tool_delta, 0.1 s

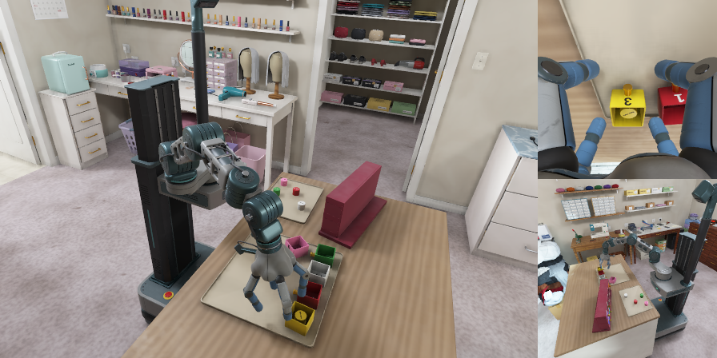R 62 680 571, 21 97 -12, 94 -17 29, 95, tips 0 -57 157, 56 0 157, 0 57 158, -57 0 157. Base. Camera 744, 2 50 87, 100 -5 0

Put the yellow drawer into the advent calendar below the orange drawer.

R501499504500500500501t500500500i501500500m500501500r499500500 B500500500
